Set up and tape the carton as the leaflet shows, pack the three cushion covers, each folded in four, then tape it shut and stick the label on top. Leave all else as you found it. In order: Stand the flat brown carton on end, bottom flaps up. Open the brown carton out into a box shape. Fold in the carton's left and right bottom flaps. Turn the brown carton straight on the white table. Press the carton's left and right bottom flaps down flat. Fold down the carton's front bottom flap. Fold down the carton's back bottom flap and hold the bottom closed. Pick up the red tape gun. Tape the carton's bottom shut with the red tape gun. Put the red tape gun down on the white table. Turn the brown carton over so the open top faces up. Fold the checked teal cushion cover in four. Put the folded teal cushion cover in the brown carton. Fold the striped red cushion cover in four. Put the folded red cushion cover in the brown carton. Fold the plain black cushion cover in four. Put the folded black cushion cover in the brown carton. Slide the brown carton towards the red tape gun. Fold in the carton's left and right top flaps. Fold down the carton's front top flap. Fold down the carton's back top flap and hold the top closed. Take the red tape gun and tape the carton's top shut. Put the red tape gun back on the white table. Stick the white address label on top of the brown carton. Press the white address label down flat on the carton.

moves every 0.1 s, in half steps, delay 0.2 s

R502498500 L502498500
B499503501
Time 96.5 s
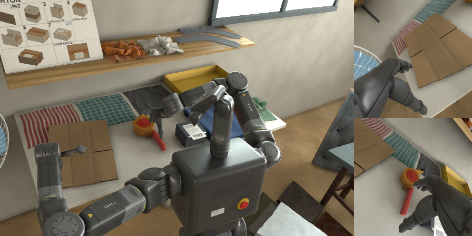C537 R500711510500600500460500591096t515488623i521606624m504606625r487607622l472604602e580657526 L411720444500600500540500409096t515512623i521394624m504394625r487393622l472396602e450671349

B496510503
B491519506
B486529508
B483538511
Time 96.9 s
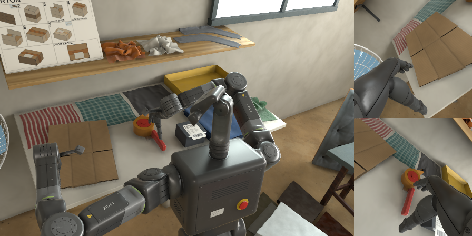C537 R497711507500600499459501591096t515488623i521606624m504606625r487607622l472604602e575657523 L408719440500600500541500409096t515512623i521394624m504394625r487393622l472396602e448671345

B480545513
B477550515
B475554516
B474556517
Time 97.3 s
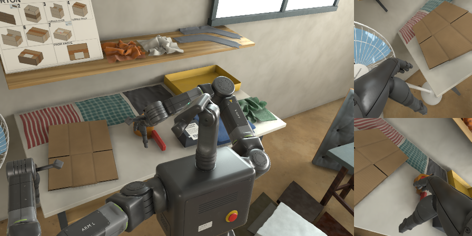C537 R482711491500600500456500590096t515488623i521606624m504606625r487607622l472604602e563657512 L395720421500600500544500410096t515512623i521394624m504394625r487393622l472396602e440671331

B474556516
B475555516
B476553515
B478546514
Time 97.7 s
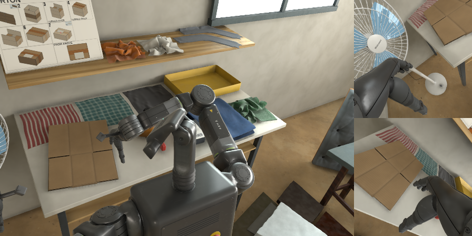C537 R458711463500600500451500587096t515488623i521606624m504606625r487607622l472604602e536657487 L376719389500600500549500413096t515512623i521394624m504394625r487393622l472396602e424671299

B481541512
B485533510
B489525507
B493515504
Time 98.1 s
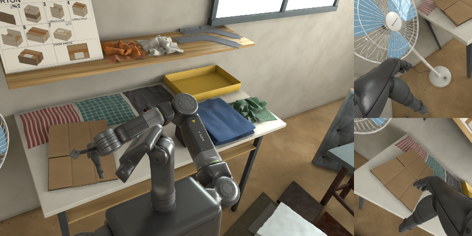C537 R443711444500600500448500585096t515488623i521606624m504606625r487607622l472604602e521657471 L364720366500600501552500415096t515512623i521394624m504394625r487393622l472396602e416671279

hold
hold
L503496506
hold
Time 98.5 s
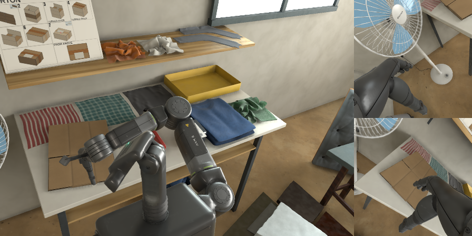C537 R441711440500600500447500585096t515488623i521606624m504606625r487607622l472604602e518657468 L362719362500600500553500415096t515512623i521394624m504394625r487393622l472396602e414671275

hold
hold
hold
hold
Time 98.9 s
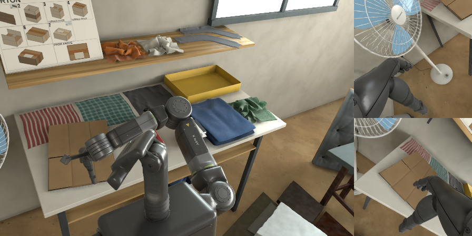C537 R440711440500600500447500585096t515488623i521606624m504606625r487607622l472604602e517657468 L362720362500600500553500415096t515512623i521394624m504394625r487393622l472396602e414671275

hold
hold
L502500500m500501500r500501500
R499500508 L502508502505500505500t500494501i500506501m500506500r500506500l500504502
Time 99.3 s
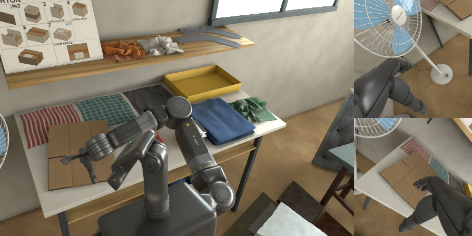C537 R441711440500600500447500585096t515488623i521606624m504606625r487607622l472604602e517657468 L362719362500600500553500415096t515512623i521394624m504394625r487393622l472396602e414671275

R497500517 L503520506512502508500t500489501i500511501m500512500r500512500l500509504
R493502528500498500500 L505534507519502513500t500488501i500512501m500512500r500512500
R490504534 L508544509524504518500t500488500i500512500m500512500r500512500l500504502
R489506539500498500500 L512548510526504520500t500488500i500511500m500512500r500512500l501506503
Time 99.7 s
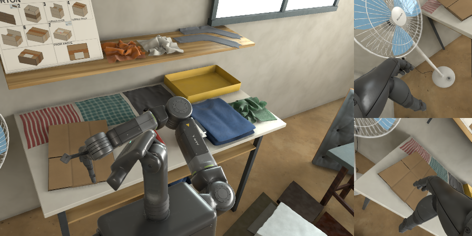C537 R440711443500600500447500585096t515488623i521606624m504606625r487607622l472604602e518658468 L362723363496600506552507415085t515503624i521404626m504403625r488403622l472402605e415672274

R488506537 L514548510528504517500t500489500i500510500m500511500r500511500l501511503
R488508537500496502500 L514546512528506517500t500490500i500504500m500503500r500505500
R488508537 L516546511528506517500t500499500m500501500l500503500
R487510539500498500500 L521544515528506517500t500498500i500502500m500502500r500501500l500503500
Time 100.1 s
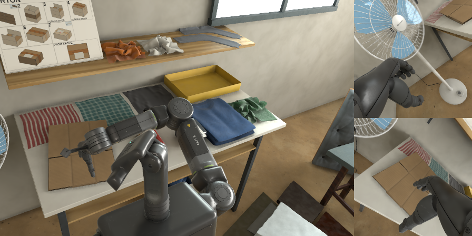C537 R437713451500600500445500583096t515488623i521606624m504606625r487607622l472604602e520661470 L363735366482594528546533417055t515488624i521418626m504417625r488418622l473414609e422675269

R487510539500498500500 L521542515530506517500t501485498i500510499m500507499
R488510537 L521538515529506515500t500499500i500502500m500502500l500502500e485514505
R488512537500498502500 L525538514527508515500r500501500
R486514537500496502500 L527534515527508513500
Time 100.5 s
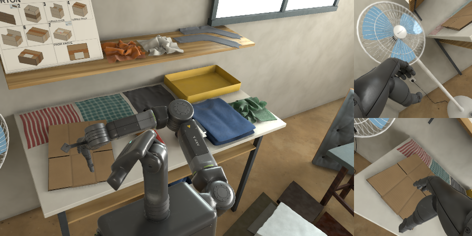C537 R434715459501600500444500583096t515488623i521606624m504606625r487607622l472604602e521663472 L367743370473584548537555425042t516479624i521424625m504422625r488418622l473417609e422681268

R487514539 L527528515529508513500
R488514537500498500500 L527522515529510513500
R488516537500498500500 L531518517528512511500t500501500
R486516537500496500500 L531510517528512509500
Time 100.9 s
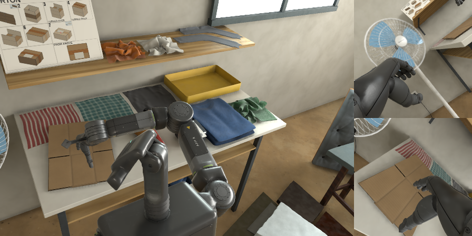C537 R430719467500600500442500581096t515488623i521606624m504606625r487607622l472604602e521667473 L372750373469569566526573436051t515486624i521420626m504420625r488419622l473417609e415685272

R486516537 L531506517530512509500e446516538
R488516535500498502500 L533504514530512509500e434512553
R489516530500498502500 L535504512530510507500e431510559
R491516530 L537502512530510507500e431518567
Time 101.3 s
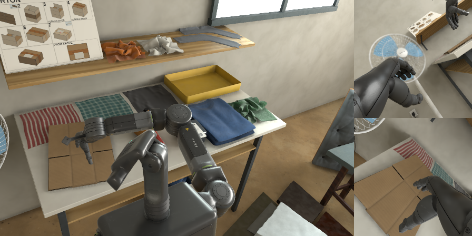C537 R427723475500600500440501580096t515488623i521606624m504606625r487607622l472604602e520670474 L379751377471551581516586452052t515487624i521420626m504420625r488419622l473417609e404688279

R491514526500498500500 L539502511530510507500e431524578
R491512526 L541502513530510507500
R491514526502496502500 L543502515530510507500
R491516526 L548500516532512506500e450546592
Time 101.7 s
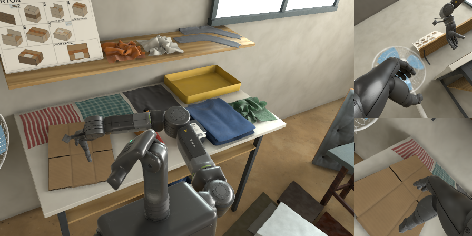C537 R425726481501600499439501579096t515488623i521606624m504606625r487607622l472604602e519673474 L387751380476530592509595471052t515487624i521420626m504420625r488419622l473417609e390693295

R489518528500498500500 L552502519530514507500e464554584
R487520531500498500500 L562502525530514507500e478560571
R486524533500496502500 L567502533528516507500e490562557
R488530533 L572502540519518507500e499554537
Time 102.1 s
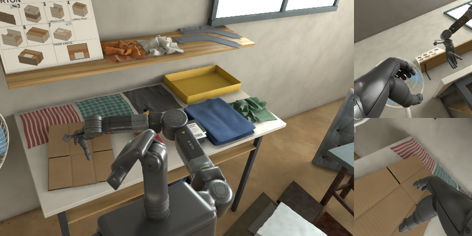C537 R422730487501600500437501578096t515488623i521606624m504606625r487607622l472604602e518676474 L397751383483511598503599490052t515487624i521420626m504420625r488419622l473417609e383700309

R488530533500498500500 L574498548513518506500e504546524
R489528528500498500500 L572496550507520503500e506538513
R491528526500496502500 L570496550502522500500e506532513
R490528524 L568496551498522500500e502524522
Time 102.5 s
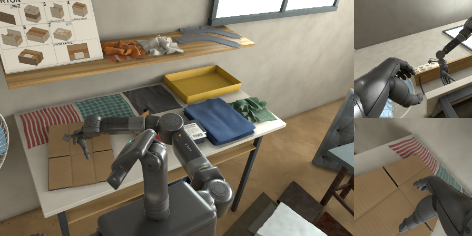C537 R419736494501600500436501577096t515488623i521606624m504606625r487607622l472604602e515681473 L412751392495497600499600503052t515487624i521420626m504420625r488419622l473417609e382712318

R490524522 L566496551496522501500
R493522516502498500500 L555496543494518499500
R496514513 L540496529494514499500
L521496515
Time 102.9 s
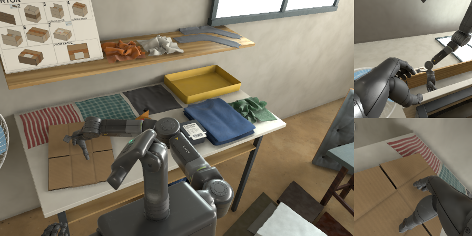C537 R416743499500600500434500575096t515488623i521606624m504606625r487607622l472604602e511686472 L428751404512499599500600501052t515487624i521420626m504420625r488419622l473417609e383719324

R502500500
hold
hold
hold
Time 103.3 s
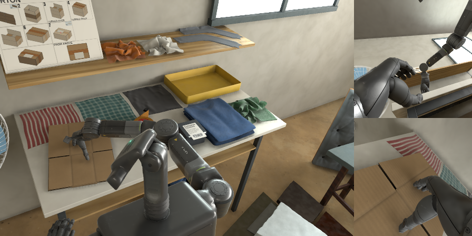C537 R416744500500600500434500575096t515488623i521606624m504606625r487607622l472604602e511687471 L430751406515500599500600500052t515487624i521420626m504420625r488419622l473417609e383719325

hold
R504494499 L504496499
hold
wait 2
R504502499
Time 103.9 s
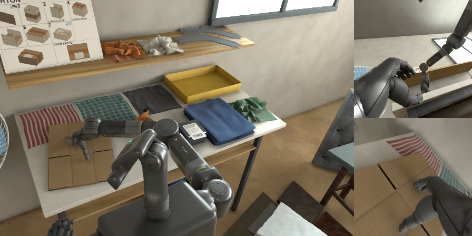C537 R416744500500600500434500575096t515488623i521606624m504606625r487607622l472604602e511687472 L430751406515500599500600500052t515487624i521420626m504420625r488419622l473417609e383719325

R504506499
R502508500
R502508500
hold
hold
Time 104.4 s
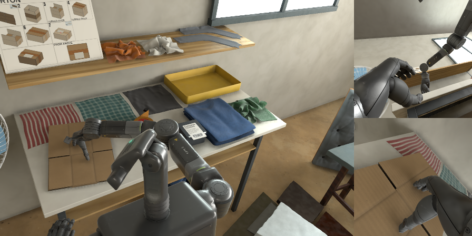C537 R416745500500600501434499575096t515488623i521606624m504606625r487607622l472604602e511687472 L431751406515500599500600500052t515487624i521420626m504420625r488419622l473417609e383719325

R504510499
R504512497
R504512497m500502501
hold
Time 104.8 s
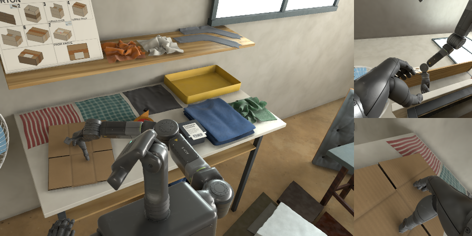C537 R416745500499600502434498575096t515488623i521606624m504606625r487607622l472604602e511687472 L431751406515500599500600500052t515487624i521420626m504420625r488419622l473417609e383719325

hold
R508512490495504497500
R517512481495508497500m501502501
R525510471495510497500m501499501
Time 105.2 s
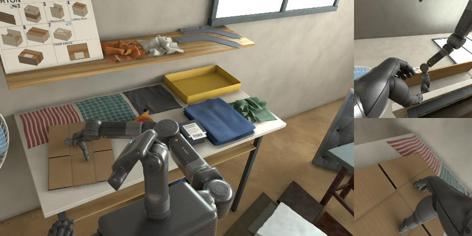C537 R416745500499600502434497575096t515488623i521606624m504606625r487607622l472604602e511687472 L431751406515500599500600500052t515487624i521420626m504420625r488419622l473417609e383719325

R530508462495514497500m501494502
R533508455495516497500m500490502
R534508453495516497500m500488503
R535508455495516497500m500487503
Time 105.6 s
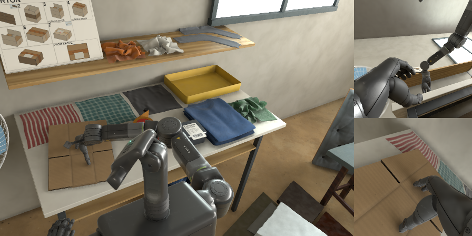C537 R420745494499600502441498581096t515488623i521606624m505615624r487607622l472604602e514686473 L430751406515500599500600500052t515487624i521420626m504420625r488419622l473417609e383719325

R535508455495518497500m499486503
R535508455495518497500m499485502
R535508455495516497500m499484502
R535508455495516497500m499485502
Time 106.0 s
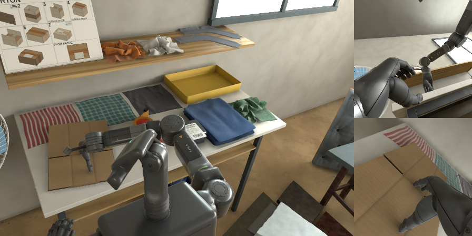C537 R427745484498600502452497588096t515488623i521606624m505611624r487607622l472604602e517683475 L430751406515500599500600500052t515487624i521420626m504420625r488419622l473417609e383719325

R535508455495516497500m499487502
R535508455495518497500
R533506455493518497500
R533506455493516497500m500492502
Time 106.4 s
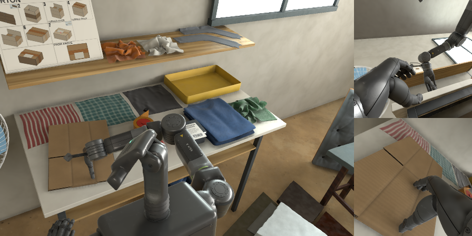C537 R432745476498600503461497592096t515488623i521606624m504604625r487607622l472604602e518682475 L430751406515500599500600500052t515487624i521420626m504420625r488419622l473417609e383719325

R533506457495516497500m500493502
R528506464495514497500m500495502
R519506472495510497500
R513506483m499496501
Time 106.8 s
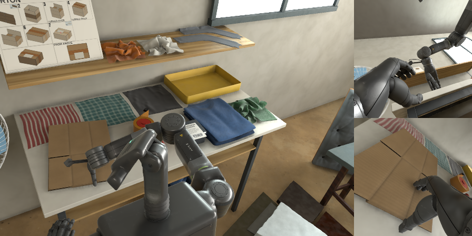C537 R438745467499600502473498596096t515488623i521606624m504603626r487607622l472604602e517681474 L430751406515500599500600500052t515487624i521420626m504420625r488419622l473417609e383719325

hold
Rm499496501
hold
R506504497
R504494499496500499500m499496500
R501482504493498497500m498497500
